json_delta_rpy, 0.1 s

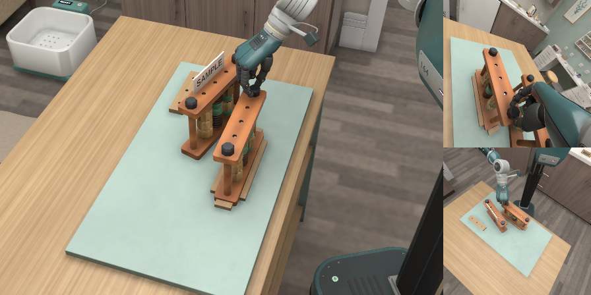R 396 -228 192, 0 0 -100, 97 22 0, 6, tips 3 32 125, 27 61 125, 6 45 70, -10 42 62, -21 40 56. Base. Camera 671 771 1064, -13 -68 -72, -98 20 0

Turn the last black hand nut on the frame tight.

{"arm": {"grip": 0.00, "thumb": {"thumb_x": 1.5, "thumb_y": -0.1, "thumb_z": -0.3}, "index": {"index_x": -1.4, "index_y": 1.0, "index_z": -0.3}}}
